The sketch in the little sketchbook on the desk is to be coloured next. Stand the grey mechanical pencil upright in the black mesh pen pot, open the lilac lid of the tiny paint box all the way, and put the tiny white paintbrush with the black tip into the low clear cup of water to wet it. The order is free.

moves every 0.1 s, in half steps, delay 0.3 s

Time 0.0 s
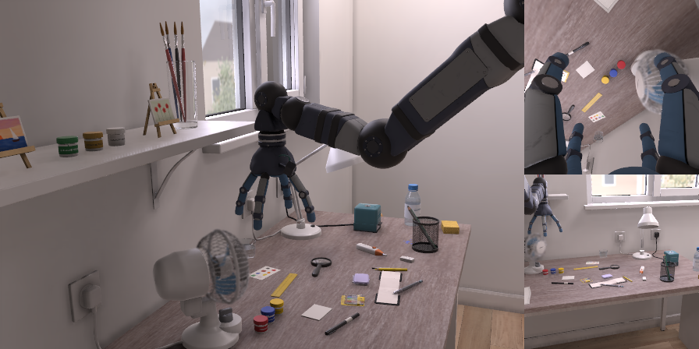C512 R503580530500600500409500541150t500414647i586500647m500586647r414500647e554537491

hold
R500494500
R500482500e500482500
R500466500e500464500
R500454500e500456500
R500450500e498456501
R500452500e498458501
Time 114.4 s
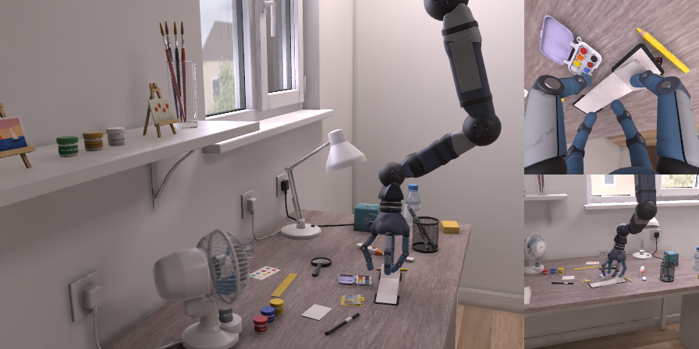C512 R581638589493597476595499470042t500451646i547500647m500509646r453500647e639544589

R501512509
R503510505
R501504502
hold
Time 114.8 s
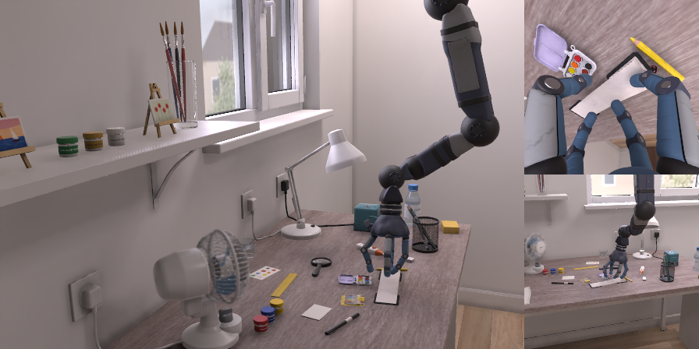C512 R581640591493597476595500470042t500451646i547500647m500509646r453500647e637545588

Ri502501501
Ri503501501
R500486500i504502501
R502468499i505502501
R502458496504498499500i501500500
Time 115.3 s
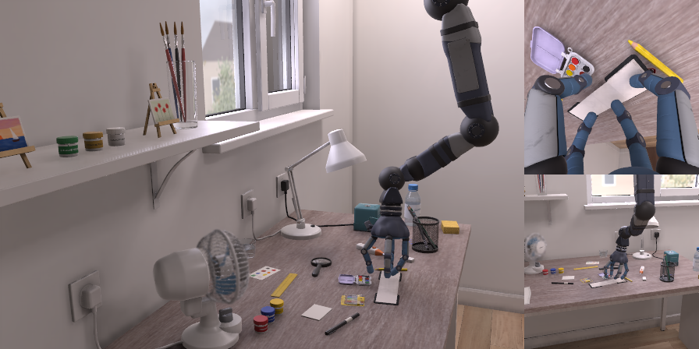C512 R582641592493597476595500470042t500451646i546500646m500509646r453500647e637545588

R503456493511496498500i498499500
R503456491516494495500i497499499
R504456488520494494500
R506458487520492494500
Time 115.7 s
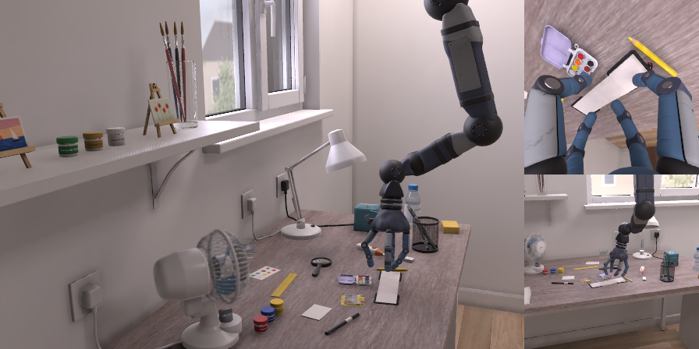C512 R582635591493597478596500471042t500451646i550501647m500509646r453500647e639544586

R504462488518492495500
R502468489517494496500
R503480491511496498500
hold
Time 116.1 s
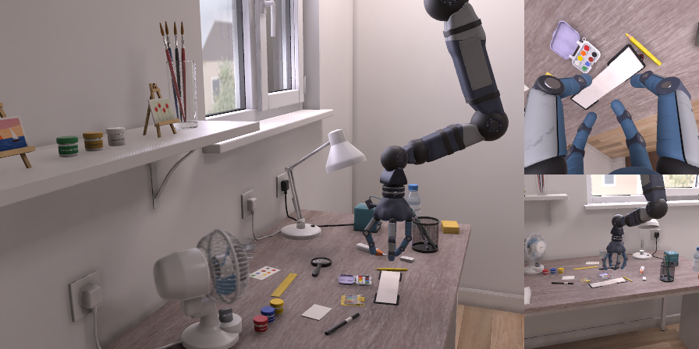C512 R583625589498600492597500475042t500451646i547500646m500509646r453500647e647542598

R502500499502500499500
hold
R500500500
hold
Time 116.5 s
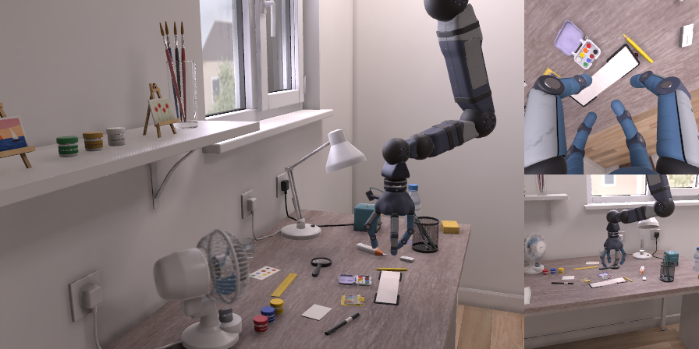C512 R583621588499600500598501478042t500451646i547500646m500509646r453500647e645542611

Rt500496501i504500501m500508503r496500500
Rt500485503i516500503m500531508r485500502
Rt500475503i529500502m500556506r472500502
Rt500472500i532500499m500564498r468500499
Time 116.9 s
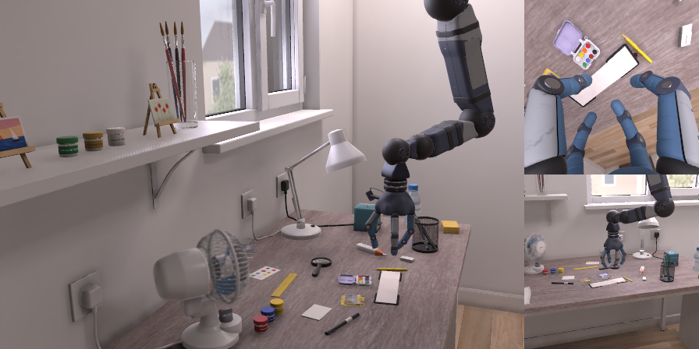C512 R584621588500600500598500478043t500451646i547500646m500510646r453500647e644543611

Rt500478497i524500497m500548492r476500497
Rt500486497
Rm500511496
hold
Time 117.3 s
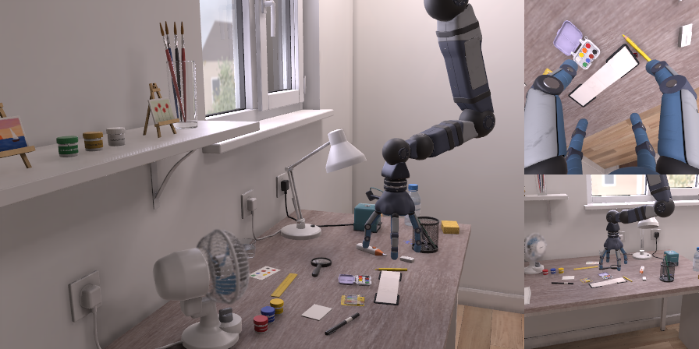C512 R584621588500600500598500478131t500422649i578500649m500569653r422500648e644543611

Rt500501500
hold
hold
hold
